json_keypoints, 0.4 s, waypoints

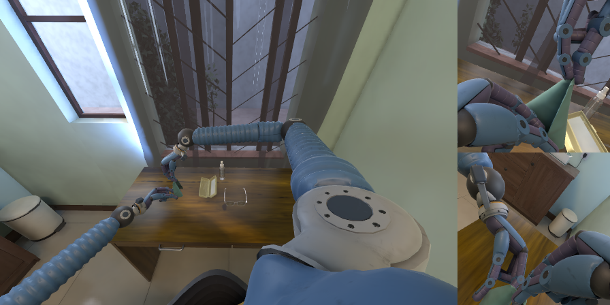R 652 -250 197, -17 11 -98, 67 75 -3, 0, tips 16 33 144, 15 46 143, 7 37 67, -9 35 58. L 630 -223 106, -40 -84 -36, -90 43 0, 6, tips 17 -27 144, 15 -60 142, 6 -35 82, -9 -32 71. Camera 61 -65 766, 58 -57 -59, -70 -72 0
{"right": {"points": [672.8, -262.9, 314.2, 645.6, -257.1, 197.1, 658.9, -242.2, 196.4], "thumb": [16.4, 32.8, 143.8], "index": [14.9, 46.4, 142.6], "middle": [6.6, 37.3, 66.9], "ring": [-8.8, 35.4, 58.0]}, "left": {"points": [678.9, -122.2, 149.7, 618.9, -217.5, 106.3, 642.0, -228.6, 106.2], "thumb": [17.0, -26.8, 144.3], "index": [15.3, -60.2, 142.4], "middle": [6.2, -34.8, 82.0], "ring": [-8.7, -31.6, 70.9]}}

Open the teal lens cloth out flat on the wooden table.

{"right": {"points": [673.3, -262.7, 314.0, 646.0, -256.6, 196.8, 659.6, -241.7, 196.2], "thumb": [16.3, 51.4, 141.8], "index": [17.9, 29.5, 134.6], "middle": [7.3, 37.2, 66.9]}, "left": {"points": [680.2, -128.1, 151.0, 616.9, -221.2, 107.5, 639.4, -233.0, 107.4], "thumb": [15.6, -23.0, 142.3], "index": [15.1, -59.5, 141.8], "middle": [6.6, -34.4, 81.7], "ring": [-9.0, -31.6, 71.0]}}
